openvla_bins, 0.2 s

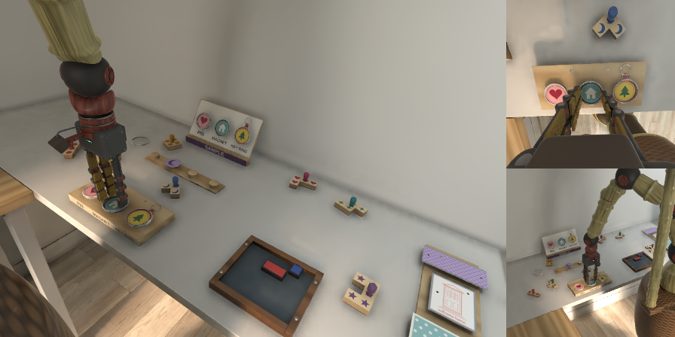R -323 60 687, -9 83 55, 84 35 -40, 41. Base. Camera 1312, 10 -83 -55

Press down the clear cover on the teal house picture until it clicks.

128 128 128 128 128 128 80 128 128 128
